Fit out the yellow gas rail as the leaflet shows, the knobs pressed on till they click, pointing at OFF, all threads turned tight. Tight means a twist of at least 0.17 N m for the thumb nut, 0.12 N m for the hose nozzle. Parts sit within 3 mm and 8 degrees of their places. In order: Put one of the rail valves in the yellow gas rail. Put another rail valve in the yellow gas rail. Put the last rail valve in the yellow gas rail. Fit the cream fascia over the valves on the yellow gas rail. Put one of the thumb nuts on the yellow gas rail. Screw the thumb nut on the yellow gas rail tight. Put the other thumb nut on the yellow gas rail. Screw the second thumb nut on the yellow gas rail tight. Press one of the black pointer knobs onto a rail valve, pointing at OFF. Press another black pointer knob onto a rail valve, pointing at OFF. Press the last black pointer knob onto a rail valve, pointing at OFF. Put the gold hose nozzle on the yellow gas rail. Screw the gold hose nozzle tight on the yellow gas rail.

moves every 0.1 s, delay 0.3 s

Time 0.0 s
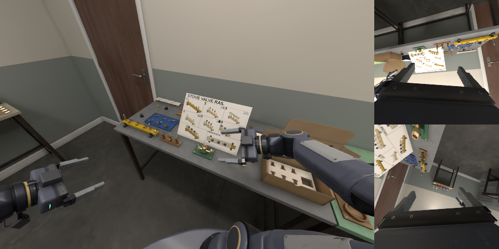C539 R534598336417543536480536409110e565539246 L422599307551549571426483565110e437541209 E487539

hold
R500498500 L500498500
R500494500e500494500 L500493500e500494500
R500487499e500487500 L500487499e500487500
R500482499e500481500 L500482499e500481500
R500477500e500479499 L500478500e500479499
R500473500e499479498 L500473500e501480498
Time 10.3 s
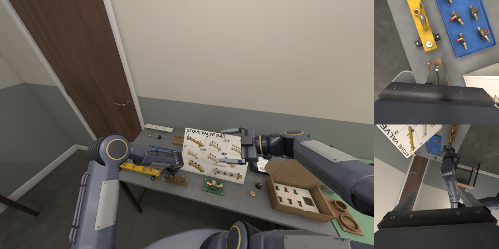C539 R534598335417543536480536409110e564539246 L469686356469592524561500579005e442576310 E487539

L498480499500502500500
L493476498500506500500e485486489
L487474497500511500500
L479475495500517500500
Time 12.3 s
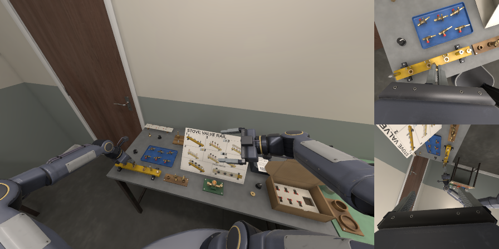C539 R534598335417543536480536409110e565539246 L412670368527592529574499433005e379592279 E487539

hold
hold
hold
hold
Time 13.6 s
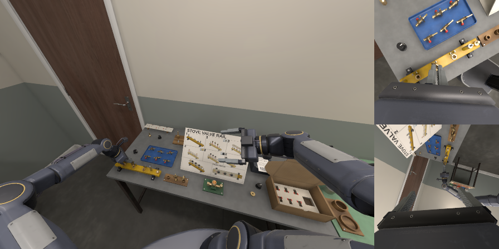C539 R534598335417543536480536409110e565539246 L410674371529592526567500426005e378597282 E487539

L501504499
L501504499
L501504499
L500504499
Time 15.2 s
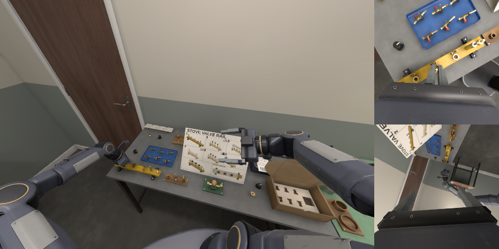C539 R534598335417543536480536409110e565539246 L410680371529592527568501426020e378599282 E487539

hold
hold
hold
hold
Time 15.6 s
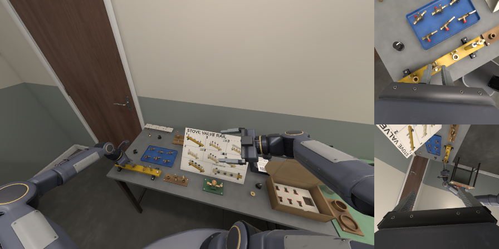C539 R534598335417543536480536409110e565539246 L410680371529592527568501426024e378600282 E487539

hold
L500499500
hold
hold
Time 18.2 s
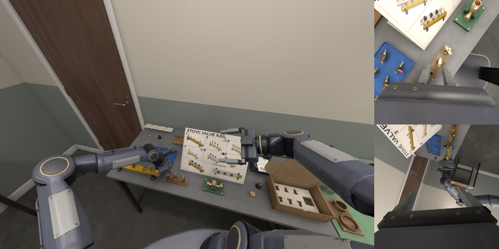C539 R534598335417543536480536409110e565539246 L480676353540591511527500404030e399594303 E487539

L500501499500500499500
hold
hold
hold
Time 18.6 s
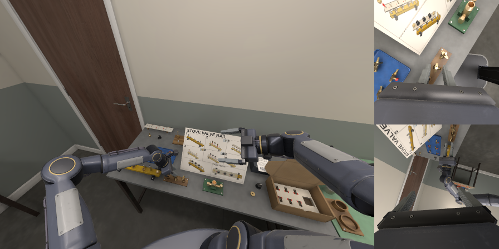C539 R534598335417543536480536409110e565539246 L483678352541591510524499403030e399597304 E487539

hold
hold
L499500499
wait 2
L500499499
hold
L500500499
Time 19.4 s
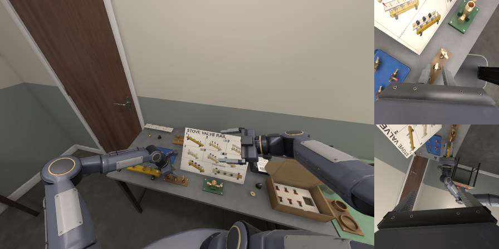C539 R534598335417543536480536409110e565539246 L482678352541591510524499403030e399597304 E487539

L500502499
L500506499
L501509499
L501511499
L501512499501500501500
L500510499
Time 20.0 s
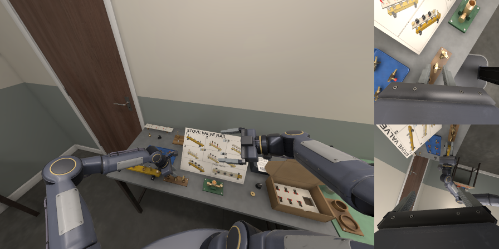C539 R534598335417543536480536409110e565539246 L483681352541591510524499403030e399598304 E487539

L501506499
L500504499
hold
hold
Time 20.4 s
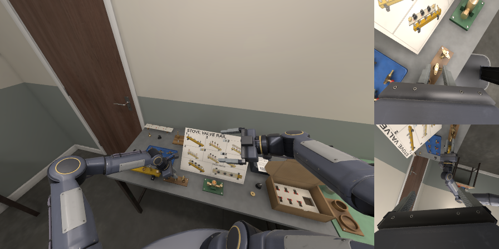C539 R534598335417543536480536409110e564539246 L483685352541591510524500403030e400600306 E487539

L500499499500500500470
hold
hold
hold
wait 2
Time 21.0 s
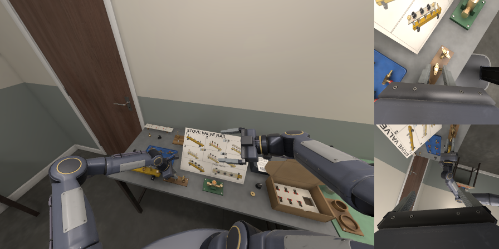C539 R534598335417543536480536409110e565539246 L483686352541591510524500403014e401600306 E487539

hold
hold
L499496499
L499491499
L499485500
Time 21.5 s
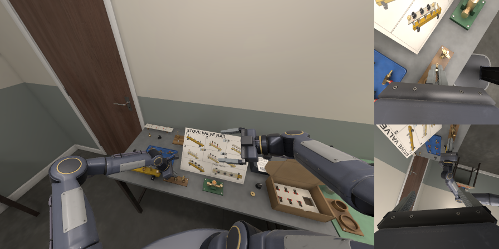C539 R534598335417543536480536409110e565539246 L483686352541591510524500403005e401600306 E487539

L499481500500498500500
L494477503500494500500
L487476506500490500500
L477477511500483500500e490482485
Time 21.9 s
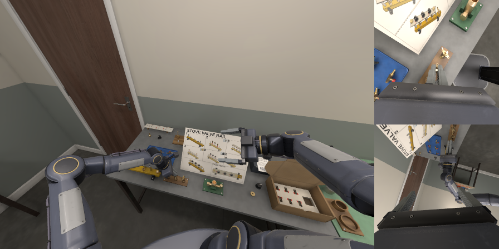C539 R534598335417543536480536409110e565539246 L483680353540591511525500403005e400596304 E487539

L469479515500477500500
L460481519500470500500
L456484521500466500500
L453485522501465500500
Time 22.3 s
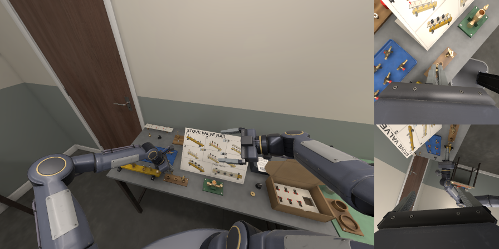C539 R534598335417543536480536409110e565539246 L472670358536591522552500415005e397588298 E487539

L453485522501466500500
L452485522500465500500e506481490
L453488521500465500500e508485494
L451491520500464500500e510488498
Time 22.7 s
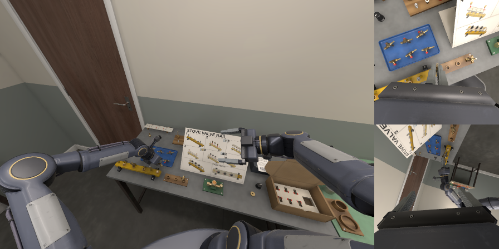C539 R534598335417543536480536409110e565539246 L451663368520591537588500453005e397576291 E487539

L450494520500464501500e510493502
L450497518500464501500
L452501516500465500500
L455503511501465500500
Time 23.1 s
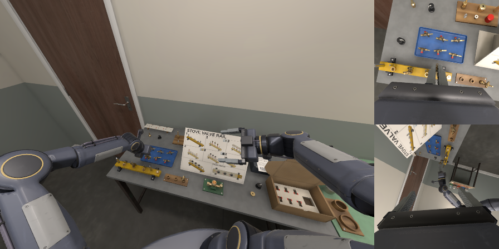C539 R534598336417543536480536409110e565539246 L432660377501591542600500498005e401571289 E487539

L459506505501465500500
L463507499500464501500
L467509494500464500500e509507513
L471509491500465500500e507509512
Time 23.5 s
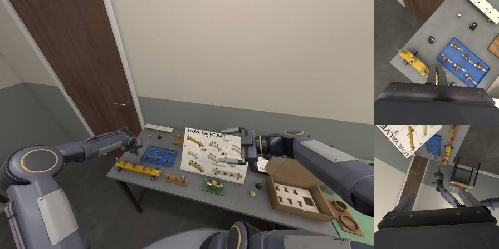C539 R534598335417543536480536409110e565539246 L410662382477591535584500555005e406571293 E487539

L472510489500465500500e507511513
L476511489500467500500e506512512
L478512489500470500500e504514513
L482512491500476501500e503514511
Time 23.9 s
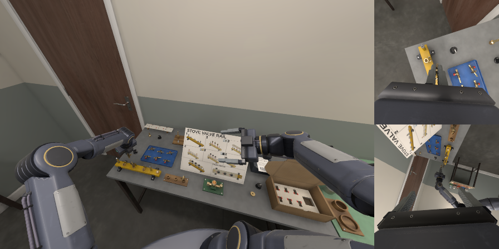C539 R534598335417543536480536409110e565539246 L398667378463591518544500590005e409575299 E487539

L487511493500482501500
L493509496500489500500
L497506498501495500500
L498503498
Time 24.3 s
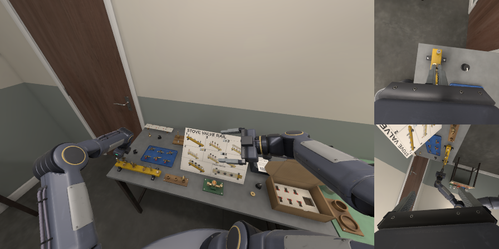C539 R534598335417543536480536409110e565539245 L391672375458591506515501599005e411580303 E487539

L499500498500500500500
L500499499
hold
hold
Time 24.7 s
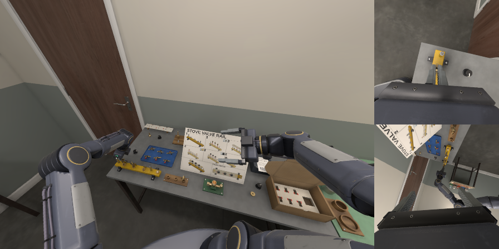C539 R534598335417543536480536409110e565539245 L390674375458591504510500600005e411582304 E487539

hold
L500500499
L500502499
L500503499
L500504499
L500504499500499499500
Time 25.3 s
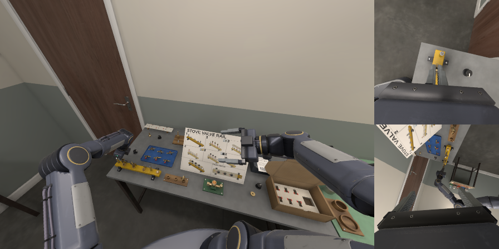C539 R534598335417543536480536409110e565539245 L390674375458591504510500599005e411582304 E487539

L500504499
L500504499
L500505499
L500505499
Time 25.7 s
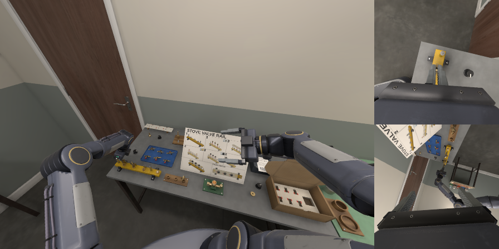C539 R534598335417543536480536409110e565539245 L390676375459591504509500600005e410583305 E487539

L500504499
L500503499
L500503499
L500502499
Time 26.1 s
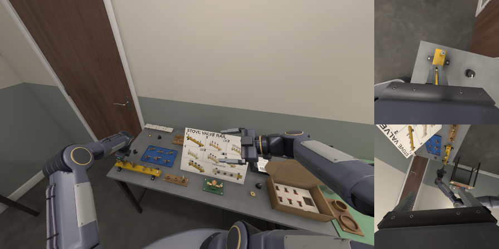C539 R534598335417543536480536409110e565539245 L390679375459591504509500600005e410585305 E487539

hold
L501500499
hold
hold
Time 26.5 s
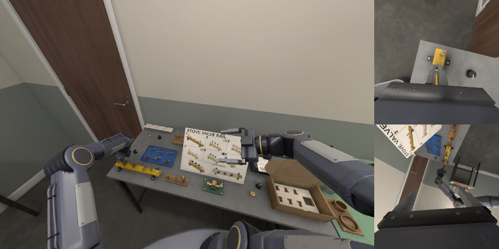C539 R534598335417543536480536409110e565539246 L390680375459591504509500600005e410585306 E487539

L500500499500500500519
hold
hold
hold
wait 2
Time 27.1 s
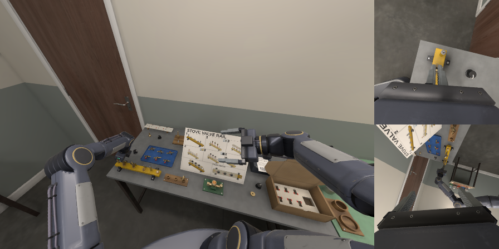C539 R534598335417543536480536409110e565539246 L390680375458591504509500600015e411585306 E487539

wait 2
R499502499503499497496 L500495499
R497506499506497493487 L500491499
R494511499509494489500 L498485499502502499500
R492516500513491484473 L493480499503503498500
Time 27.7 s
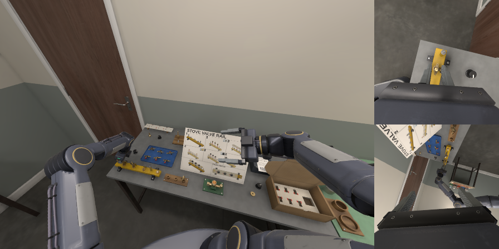C539 R534598335418544536480537409110e565539245 L390680375459591504509500600024e411585306 E487539

R490520501517488479500 L483478498505506497500
R489523501519484476471 L475480496506510496500
R488526501519482474500 L463488491506513497500
R488526501518481473485 L456498487505517498500e466497469
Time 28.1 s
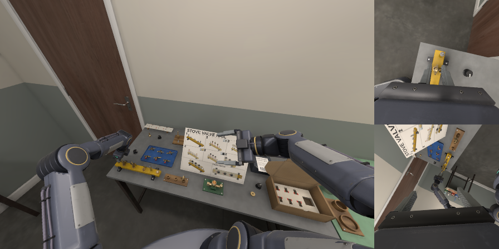C539 R531604336423553535498553415090e565539245 L388673375460592508512497599024e407579301 E487539

R488526501517479473500 L452508479502519500500
R488526500516477474486 L452513471500520503500
R489526501515476475500 L456515465499521505500
R489526502513476476492 L461516461498522505500
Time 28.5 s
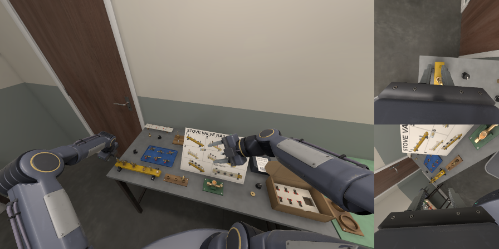C539 R526615337438571533543566439054e568540247 L372670370467592523534489594024e394577288 E487539

R486529504512475477500 L468513463497519505500
R483533507512472479497 L473511468497516505500
R481537510511470482500 L482507477498512504500
R479539511510470486500 L489504485499507503500e491503487
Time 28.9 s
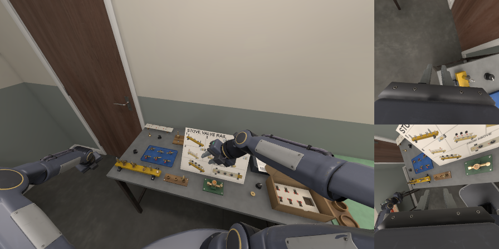C539 R520629339458586530585549481033e572540258 L352677353470590531564495577024e384577275 E487539

R478539511510469489500 L496501492499504501500e494503493
R478538510510467490500 L499500497500501500500e498502498
R481535509509467492500
R483533507508467493500
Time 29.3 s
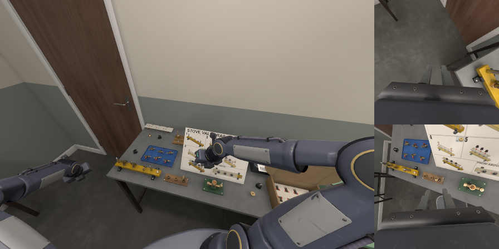C539 R511644343464589527592530524030e574544284 L346680346470590533573500568024e380578268 E487539

R485530505507467495500
R484529505507467496500
R485530505507468497500 L501499499
R487529504507471498500e501532536
